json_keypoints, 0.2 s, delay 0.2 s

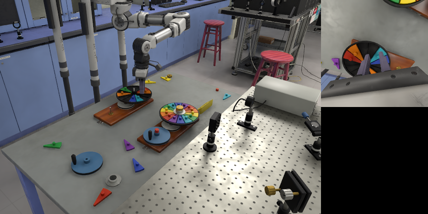R 551 -313 110, 0 0 -100, 37 -93 0, 26. Base. Camera 1122 -1283 693, -37 77 -52, 89 45 2
{"arm": {"points": [550.7, -312.8, 230.3, 542.3, -291.3, 110.3, 559.4, -334.2, 110.3]}, "base": [0.0, 0.0, 0.000]}

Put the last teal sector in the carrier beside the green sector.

{"arm": {"points": [631.7, -237.0, 218.5, 627.5, -214.6, 98.4, 635.9, -259.9, 98.5]}, "base": [0.0, -0.2, 0.000]}
